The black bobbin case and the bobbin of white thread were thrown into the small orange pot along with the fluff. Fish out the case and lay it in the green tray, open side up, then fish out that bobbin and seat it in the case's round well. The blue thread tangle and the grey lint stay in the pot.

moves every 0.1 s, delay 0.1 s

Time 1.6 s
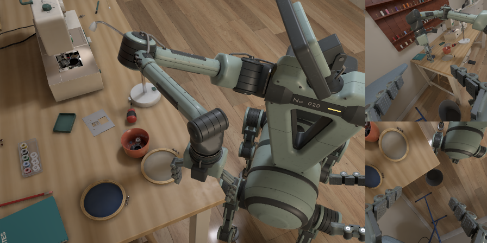C550 R513687345500600500593500463116e473640418 L575658322408530524531522593116e678711319

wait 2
R502499500499502498500
R505498501499504496500e495509501
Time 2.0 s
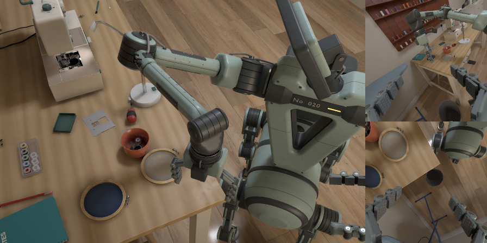C550 R514687345500600500593500462116e472640419 L575658322408530524531522593116e678711319

R506497502498506494500e493516500
R507495502498508492500e491521502
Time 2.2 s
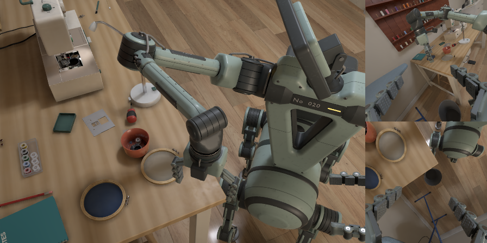C550 R515686345504600499591496459116e471644419 L575658322408530524531522593116e678711319

R506493504498511490500e490524505
R504491506498514489500e489526508
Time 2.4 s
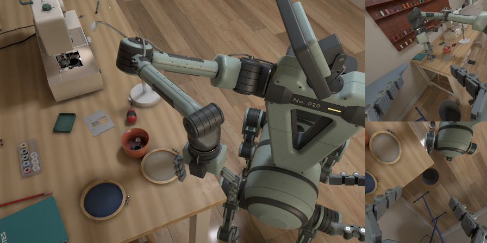C550 R517685346511599496587489453116e469649420 L575658322408530524531522593116e678711319

R502489508498516488500e489528511
R498488510498517487500e490529513
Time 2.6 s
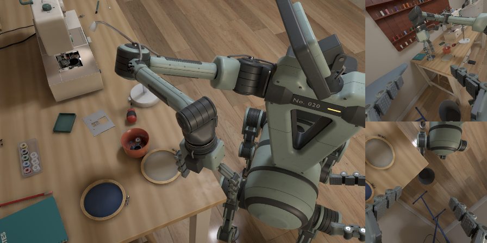C550 R517682347518598492580481443116e466655422 L575658322408530524531522593116e678711319

R494488512499517488500e491528515
R492488512499517489500e493525516
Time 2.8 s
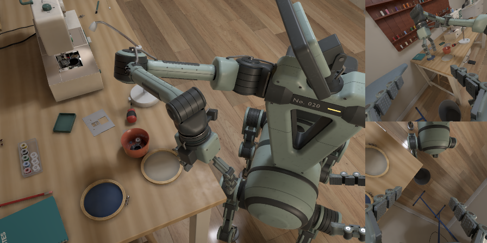C550 R516680350527596488569472433116e464661425 L575658322408530524531522593116e678710319

R491489512500516490500e495521516
R490491512500514492500e497517514
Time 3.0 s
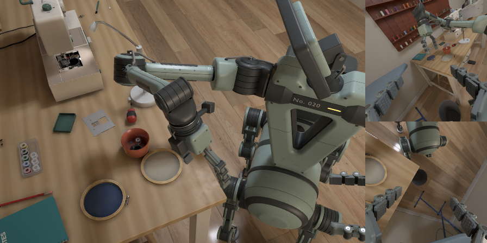C550 R515677353532593483557466425116e463666429 L575658322408530524531522593116e678711319

R491492510500512494500e498513511
R493494508501509496500e499507508
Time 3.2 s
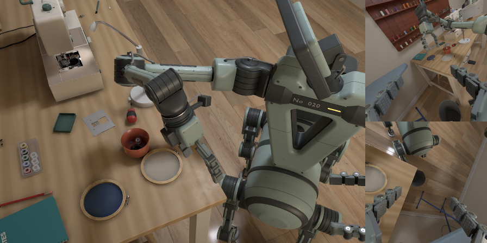C550 R512675355536591479547463420116e463669432 L575658322408530524531522593116e678711319

R496497505501505497500e499505506
hold
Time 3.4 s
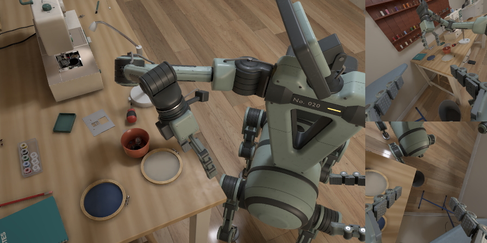C550 R511674357537590477541462417116e462670434 L575658322408530524531522593116e678710319

hold
hold
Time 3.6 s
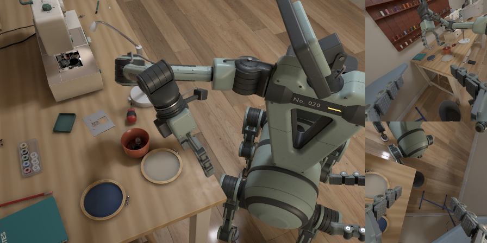C550 R511674357538590477540462417116e462670434 L575658322408530524531522593116e678710319

hold
hold
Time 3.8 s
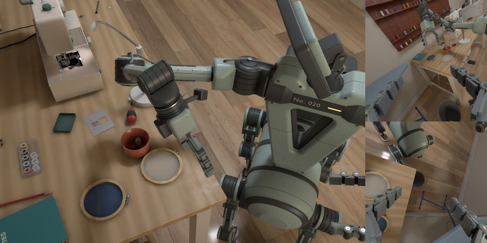C550 R511674357537590477540462417116e462670434 L575658322408530524531522593116e678710319

R500499500
R503496498500500499500
R508492497499500498500
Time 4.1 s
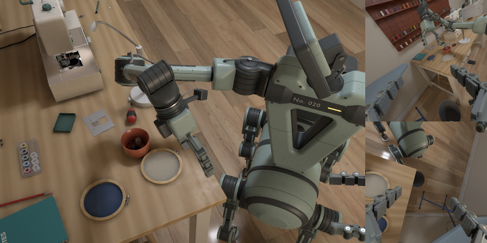C550 R511673357538590477540462417116e462670433 L575658322408530524531522593116e678710319

R513487495499500497500
R519482494498499496500e502499479
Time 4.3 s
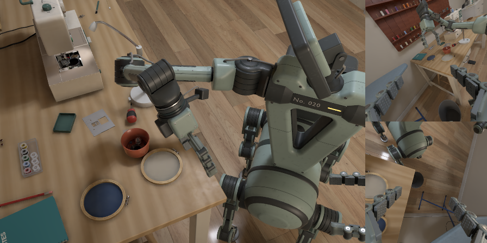C550 R514670356540589477539460417116e463669431 L575658322408530524531522593116e678710319

R524477493498498494500e503501473
R527473494498497492500e504499472
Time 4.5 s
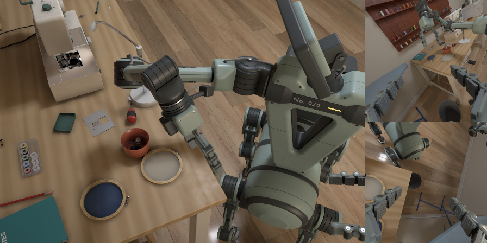C550 R518667355542587476539458418116e463670425 L575658322408530524531522593116e678711319

R531469496498496491500e506498468
R535465499499495489500e508500464
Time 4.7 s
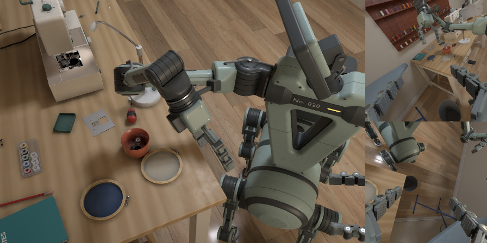C550 R524660353548584476538455419116e464669418 L575658322408530524531522593116e678710319

R538463502500494487500e511500461
R539460507500494486500e514502458
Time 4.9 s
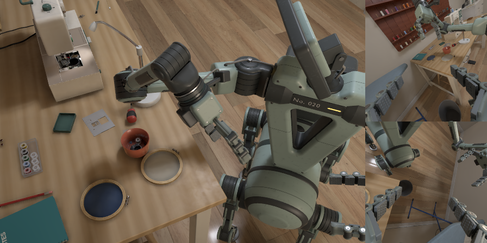C550 R534650353559578478537450422116e467669409 L575658322408530524531522593116e678711319

R538457512502492484500e517502457
R535455517503490483500e521504455
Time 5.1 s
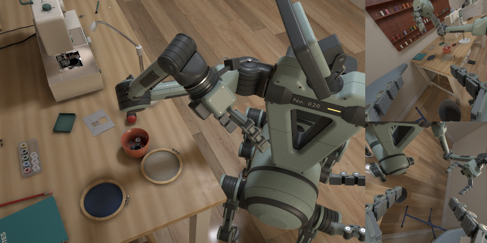C550 R541643355565573481536448423116e470669399 L575658322408530524531522593116e678710319

R531455522505488482500e525505454
R525456526507487481500e529508454
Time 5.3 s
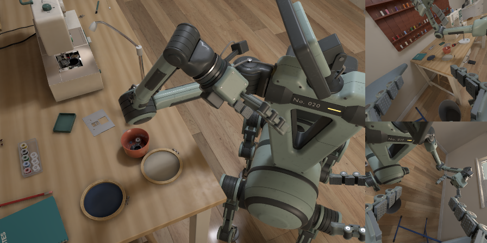C550 R550630361578562491535445424116e476670389 L575658322408530524531522593116e678710319

R517456529509485481500e532510456
R508459530510483481500e534510459
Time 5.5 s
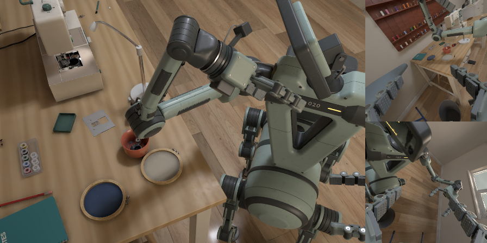C550 R553623365584554500535444425116e482671379 L575658322408530524531522593116e678711319

R499462530512482482500e540511459
R490466528513480483500e544513461
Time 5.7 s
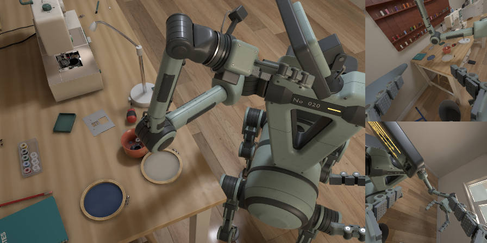C550 R554614372590541515537445425116e491673371 L575658322408530524531522593116e678710319

R482472524513479484500e544513466
R476476520513478485500e544512470
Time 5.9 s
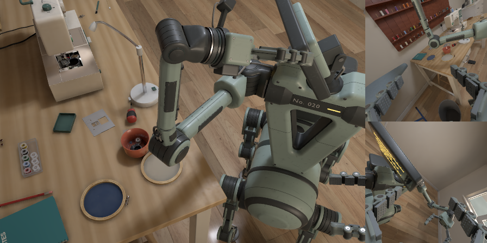C550 R551607378591527532542448426116e500676363 L575658322408530524531522593116e678711319

R470483515513477486500e545514474
R467490508512477488500e544511478
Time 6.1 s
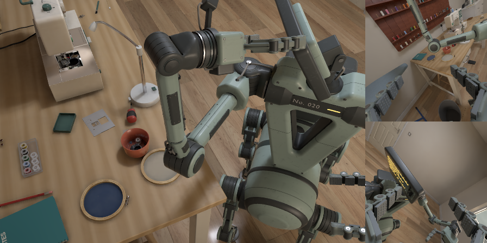C550 R546602382586513548548450428116e510678357 L575658322408530524531522593116e678710319

R465496502511477490500e543511482
R466500498510478491500e543510485
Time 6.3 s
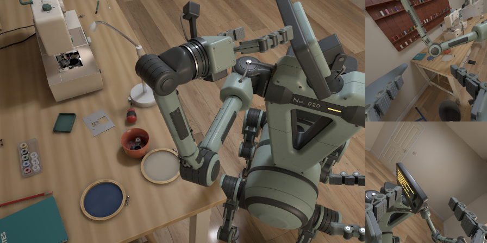C550 R538600383578501563555451433116e519681353 L575658322408530524531522593116e678710319

R468505493509480492500e541509488
R471507490507481493500e537506491
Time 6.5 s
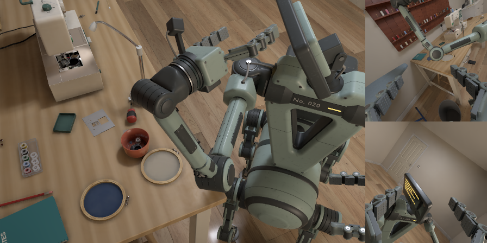C550 R530601383566491574563452438116e528683351 L575658322408530524531522593116e678710319

R474509490506483494500e531506494
R479510489505485496500e527506496
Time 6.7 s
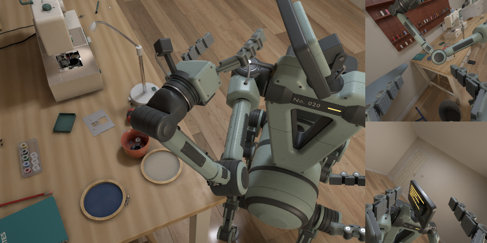C550 R524603380555484582568452445116e534684349 L575658322408530524531522593116e678710319

R483510490503488496500e523503497
R488509491502491497500e517502498
